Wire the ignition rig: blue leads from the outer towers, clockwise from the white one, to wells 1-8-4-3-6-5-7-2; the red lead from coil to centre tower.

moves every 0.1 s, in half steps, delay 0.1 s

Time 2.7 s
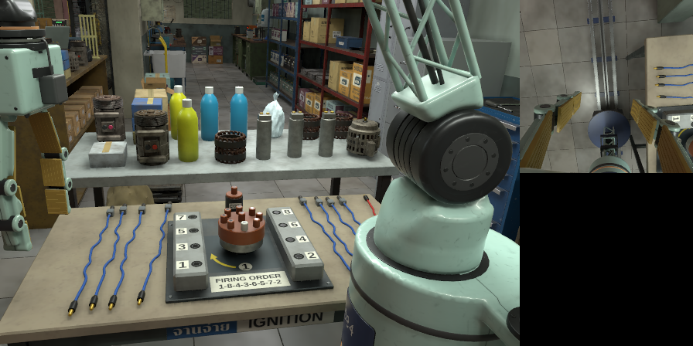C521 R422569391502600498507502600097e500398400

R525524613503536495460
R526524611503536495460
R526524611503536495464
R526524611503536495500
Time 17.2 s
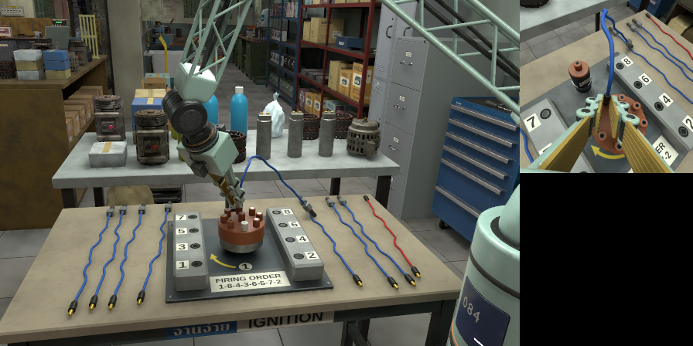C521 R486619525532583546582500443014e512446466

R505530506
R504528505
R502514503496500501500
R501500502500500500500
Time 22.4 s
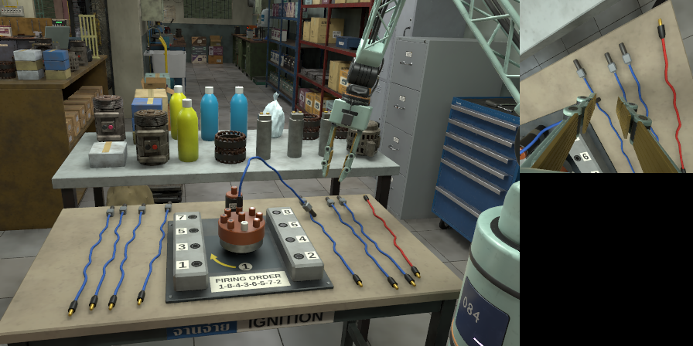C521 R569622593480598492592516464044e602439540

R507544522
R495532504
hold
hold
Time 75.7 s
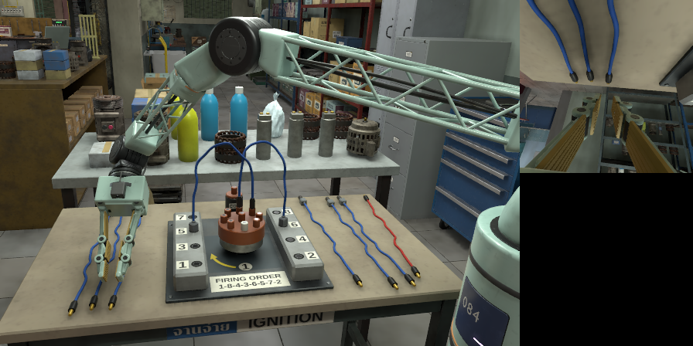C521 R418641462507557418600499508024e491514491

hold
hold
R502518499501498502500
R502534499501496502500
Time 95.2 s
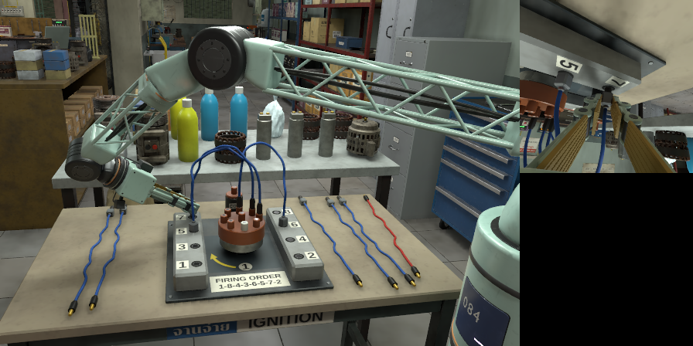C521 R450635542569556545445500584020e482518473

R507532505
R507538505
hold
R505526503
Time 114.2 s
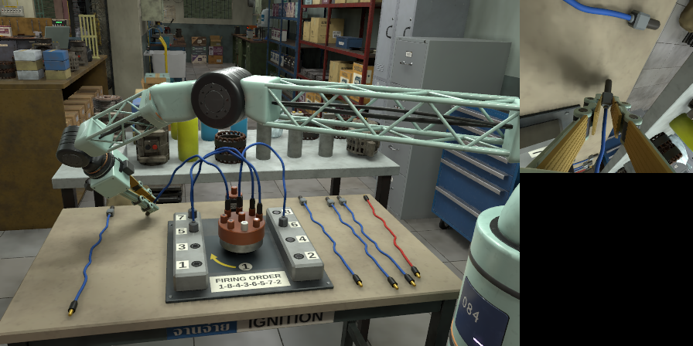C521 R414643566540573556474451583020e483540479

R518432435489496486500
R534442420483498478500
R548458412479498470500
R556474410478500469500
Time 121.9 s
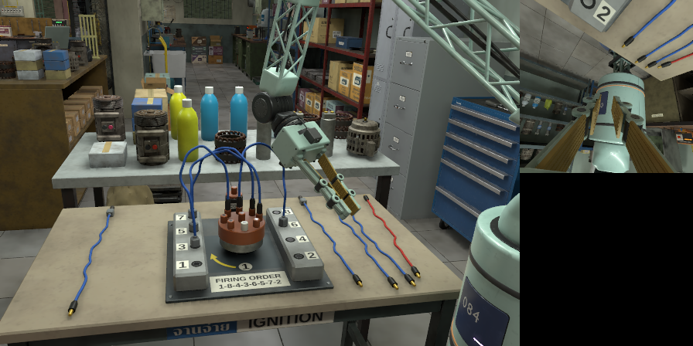C521 R558605484551558436578500563025e540445508

R595536524500534497500
R592540527502532499500
R586544529502530499500
R582546530502530499500
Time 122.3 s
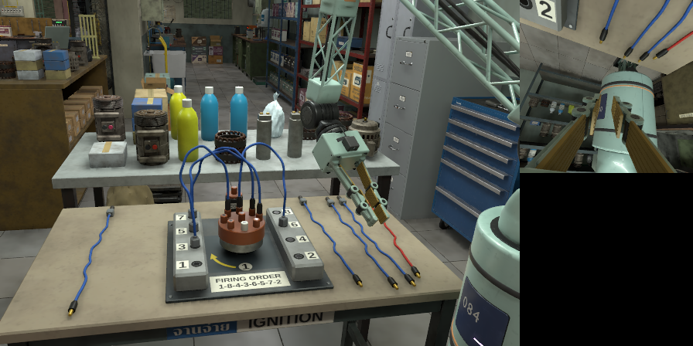C521 R577613490534557425591501541025e560449529

R583546529502530499500
R585546527504528499500
R585550527504528499500
R583556529504526499500
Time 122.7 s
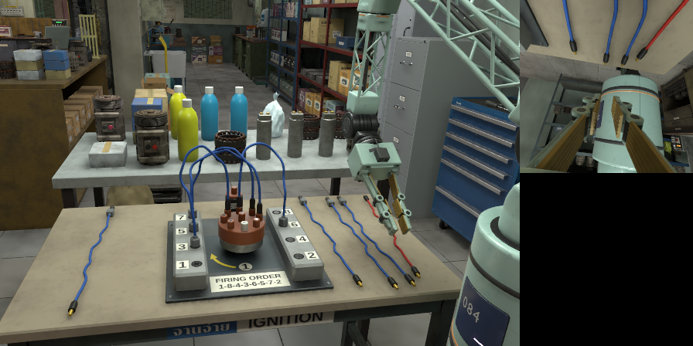C521 R594623496516556419598501519025e583457548

R582566530502520499500
R567572524503514498500
R540572515503506498500
R517556505
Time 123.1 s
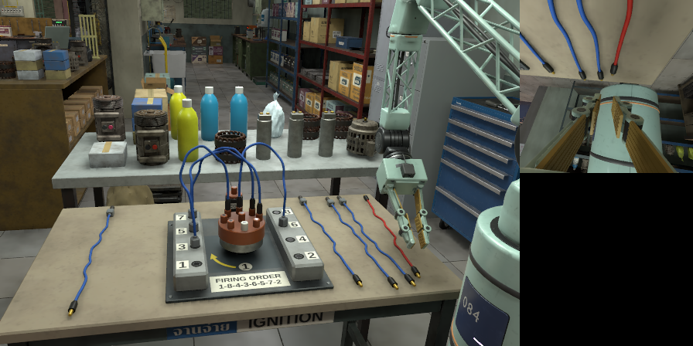C521 R610636501502556417600501503025e607469562

R504530502
hold
hold
R498500501
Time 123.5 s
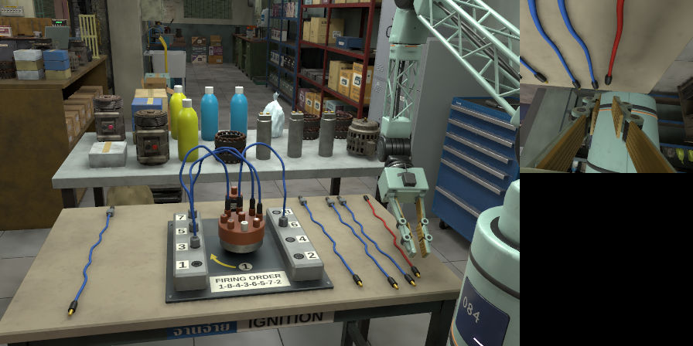C521 R611642502504557418600500504025e609476566

hold
R500502500
R498514501
R498530504
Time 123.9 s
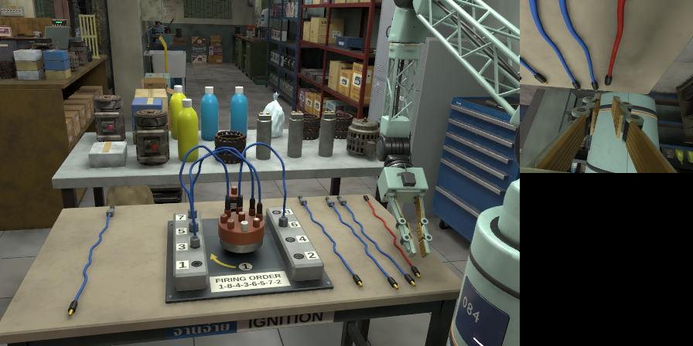C521 R611642502504557418600500505025e608475565

R497540505
R500540503
R498534501
R500528500
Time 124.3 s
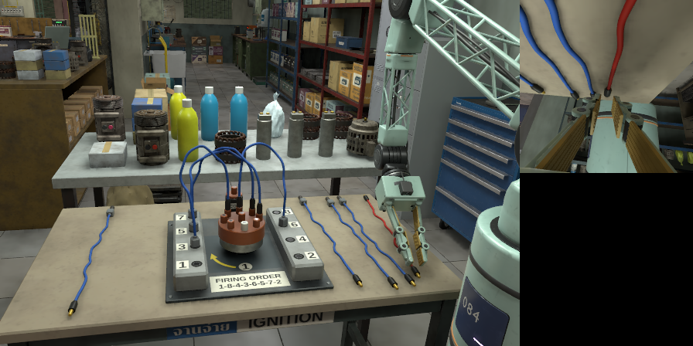C521 R610650503504557418600500505025e607483568

R500516500
hold
R500502500
R500500500501502502475
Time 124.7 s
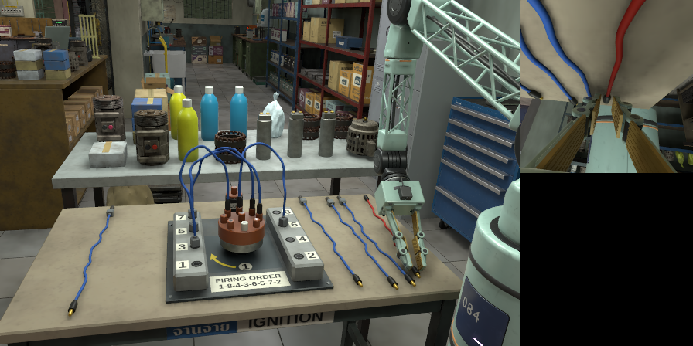C521 R610653503504557418600500505025e607487570

hold
R500500500500500500500
hold
R500500500
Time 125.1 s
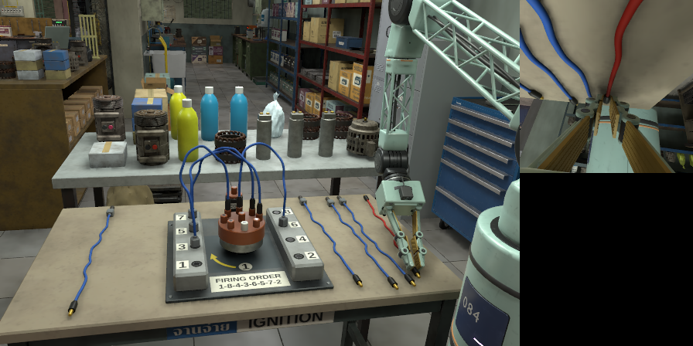C521 R610653503503557418600500504014e608486570

hold
hold
hold
R500472500
R497442500502500499500
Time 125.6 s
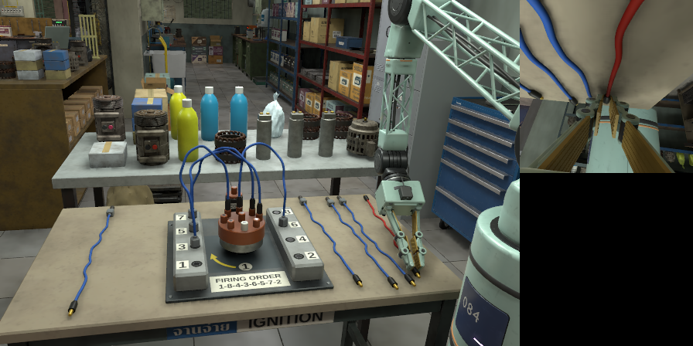C521 R610653503504557418600500504014e608486570

R487412500507502499500
R477398500510502500500
R470400501514502502500
R466410499517504502500
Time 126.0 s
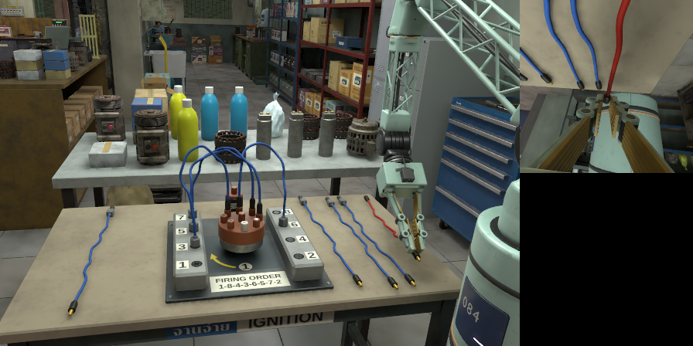C521 R608637503503562422600500504014e607466560

R464418500518504501500
R464422500520504500500
R463424498521504501500
R462424500522506503500
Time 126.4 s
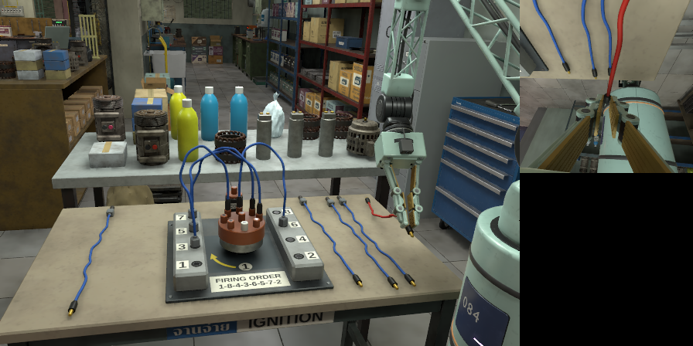C521 R601619503502574432600499501014e604440541

R462424500524506501500
R459426499524506501500
R450428498524504501500
R444430500526504500500
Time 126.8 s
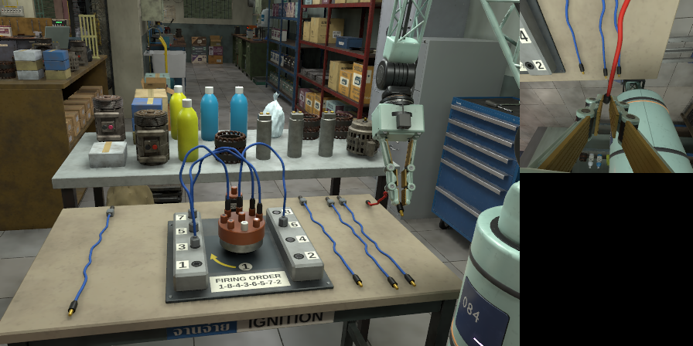C521 R592603502499585448600500498014e603417517

R433436502527506499500
R420444502528506501500
R410458502528506501500
R407474502530506502500
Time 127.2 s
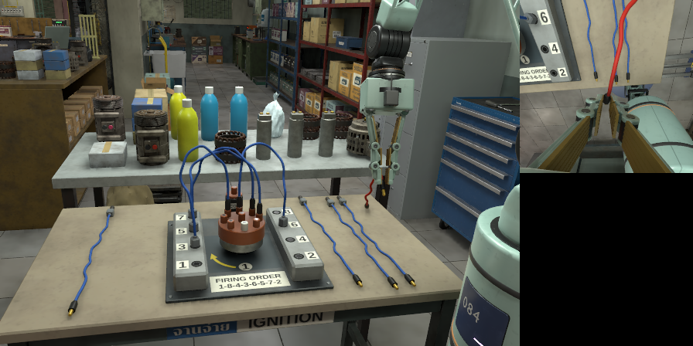C521 R579590502499594466600499495014e599401490

R407488504530506502500
R410494505528504501500
R410498505527504502500
R413500502527504502500
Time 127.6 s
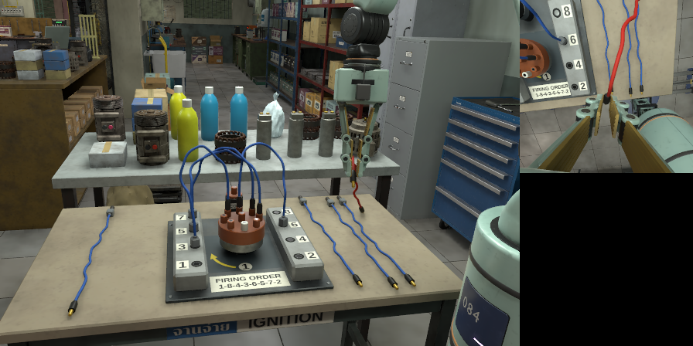C521 R560586503501599487600498491014e592396473

R421502503525504503500
R428502503522504503500
R432502505521504501500
R433502502520504500500
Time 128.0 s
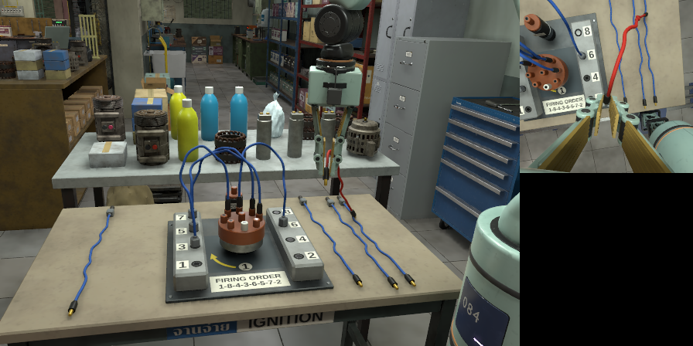C521 R543585503501600505599499488014e583396464

R433504502522502498500
R434504503522502498500
R431504503522502498500
R428508503524504499500
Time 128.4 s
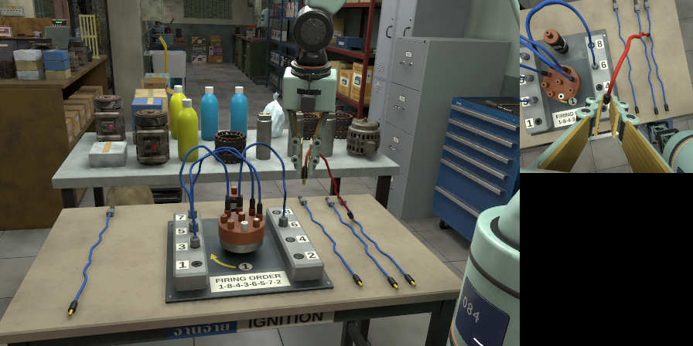C521 R529586504503598519599499486014e572398459

R421510503526504500500
R416516503527502499500
R404522504532502495500
R397536507535504496500
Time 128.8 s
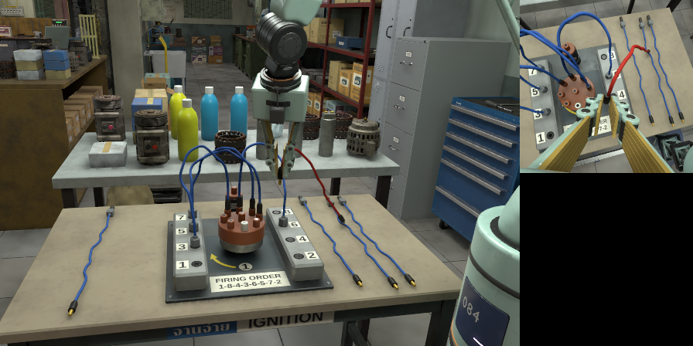C521 R513588504506594535598500483014e557404453

R397552512535504496500
R415566521529502498500
R444576529520500500500
R473578534511498501500
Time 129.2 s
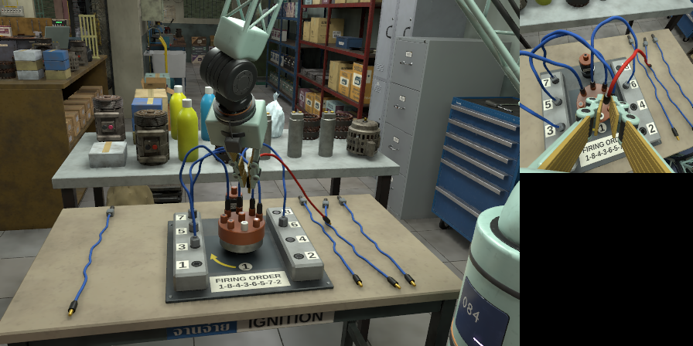C521 R493598506512584553598499479014e531421448

R495566529505498503500
R504546522
R506522511
hold
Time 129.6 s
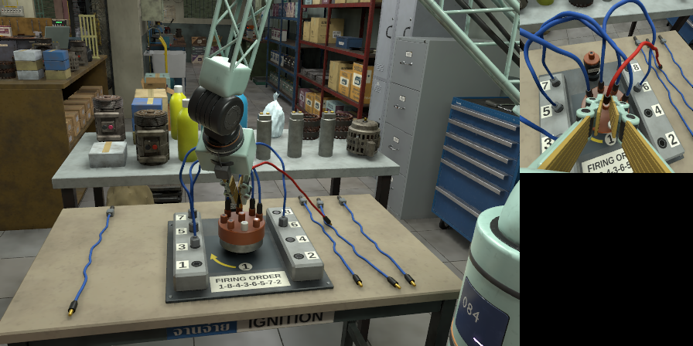C521 R489612512512581558598501479014e519433452

hold
hold
R501502502
R503508500502500499500
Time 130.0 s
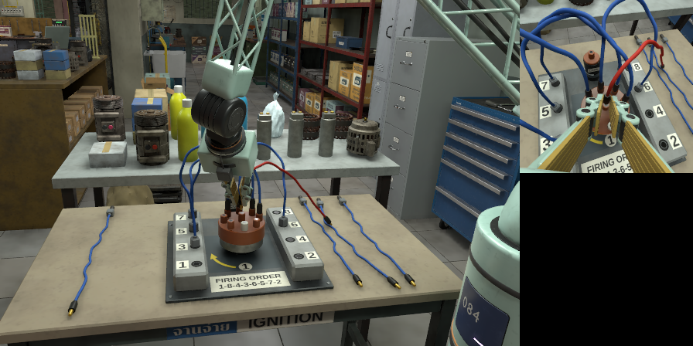C521 R490613512511581558598501479014e519433452

R504516502503500498500
R501520502
R501520502503500498500
R500520500
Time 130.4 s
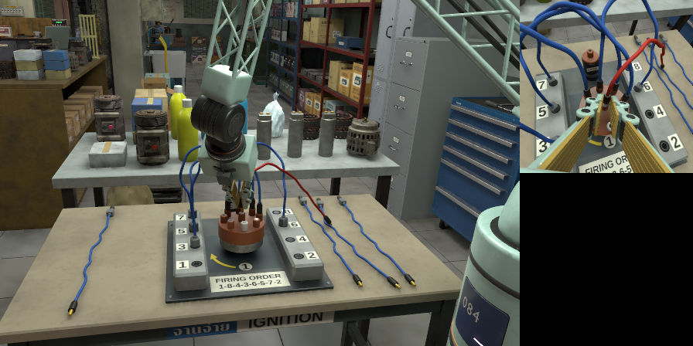C521 R490615512512580559598500479014e517436453

R500520500500500500500
R501522502496500501500
R502524506493500501500
R503530508491500502500
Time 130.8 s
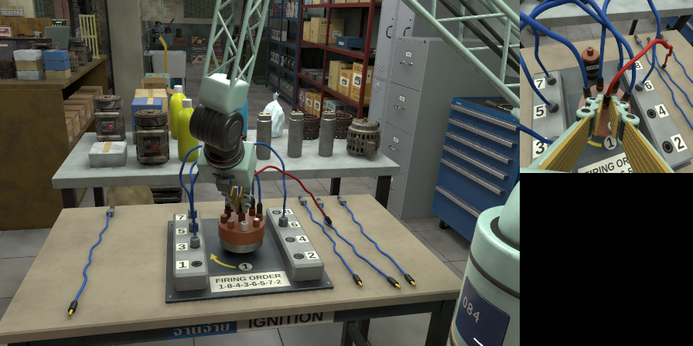C521 R490618512513579560598500479014e514439452

R503536508491500502500
R503538508
R503526508
R502510503497500500500
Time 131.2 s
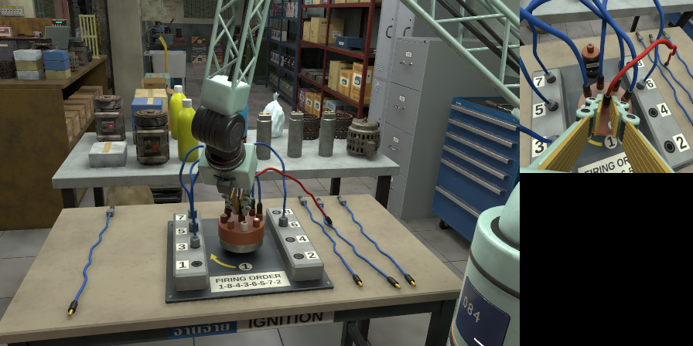C521 R490620512512580559598500479014e514440453

R501498502500500500500
R502494499
R503494500502500499500
hold
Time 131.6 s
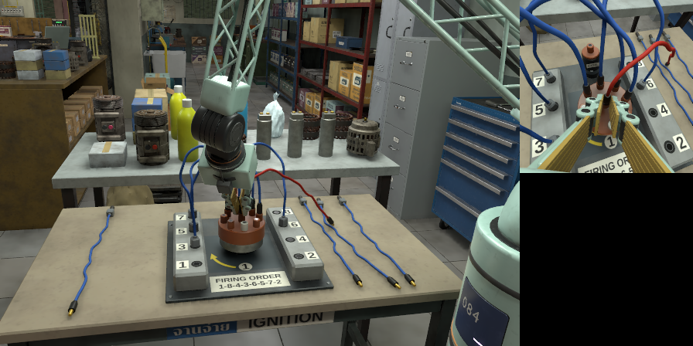C521 R490620512512580559598501479014e514439453

hold
R501498502
R501500502500500500510
R501502502
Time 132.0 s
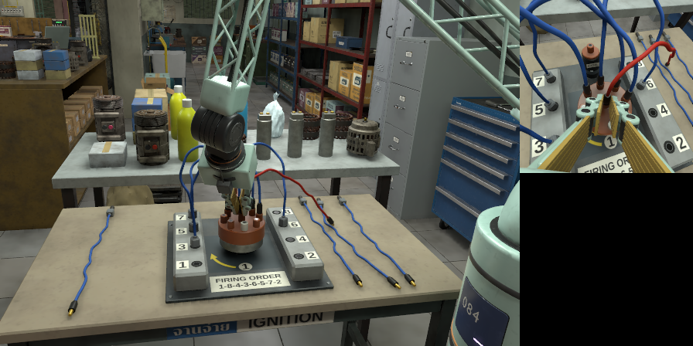C521 R490620512512580559598500480014e514440453

hold
hold
R500496497
R498474484
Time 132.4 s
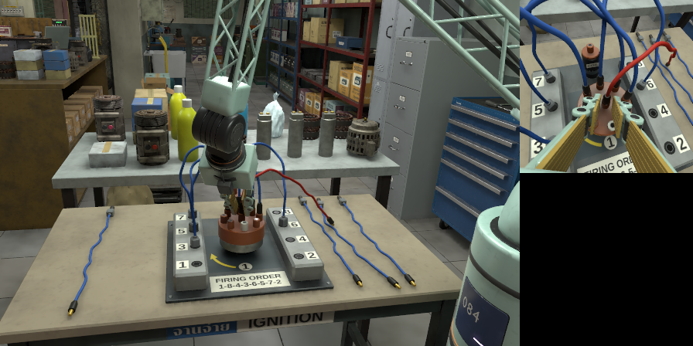C521 R490620513512580559598500480024e514440454

R497450470
R507424457497502500500
R525418457491506502500
R563444476482512504500
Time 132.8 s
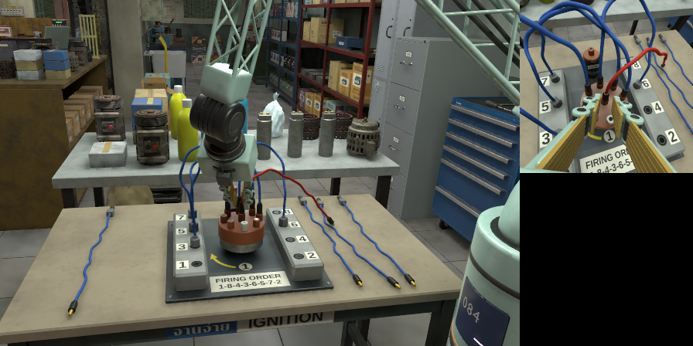C521 R490611507512580559598501480024e519432448

R595480502475516504500
R607512526469518506500
R604520533469520509500
R596518539471520508500
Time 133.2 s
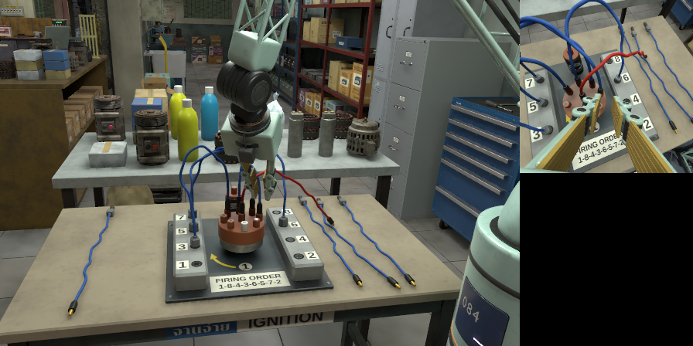C521 R506605506513588545596501471024e535419454

R586514542473518508500
R580510544476518509500
R576506545478518507500
R570502547478516507500
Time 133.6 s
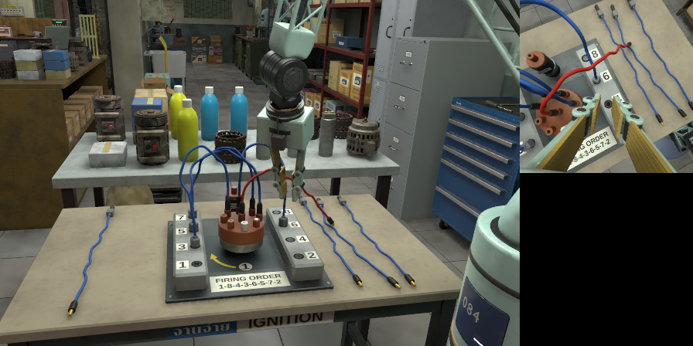C521 R525608514511596526591501459024e549415472

R564498546481514508500
R559498546483512508500
R553500545483512508500
R551500546485512510500
